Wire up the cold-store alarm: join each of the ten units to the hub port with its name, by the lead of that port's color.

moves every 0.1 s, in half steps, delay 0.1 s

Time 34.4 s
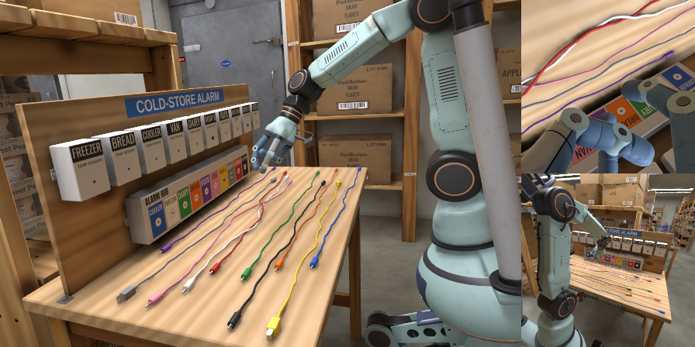C514 R495554475448582475427442464034t500528602i520511647m480511647e599466454

R451512408498468501500
R451512408498468501500
R451512408498468501500
R451512408500466500500
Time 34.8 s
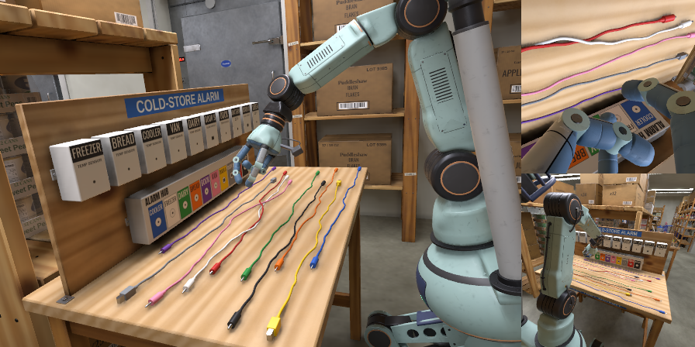C514 R485557454455581463437442448034t500528602i520511647m480511647e591468458

R450512409498466501500
R450514409498466501500
R452516409498464501500
R454516413498464501500
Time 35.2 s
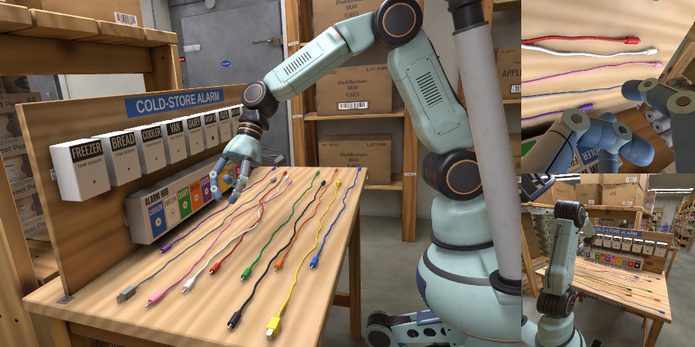C514 R475560434466582453453442433034t500528602i520511647m480511647e577472459

R455516417497466499500
R455516417497472499500
R458518418498480501500
R462518425499490503500
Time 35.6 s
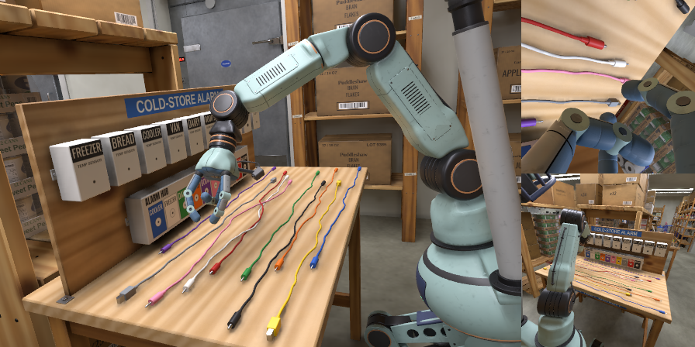C514 R465563415479582446469442424034t500528602i520511647m480511647e561480456

R466518431
R475518449
R483518466
R492510484
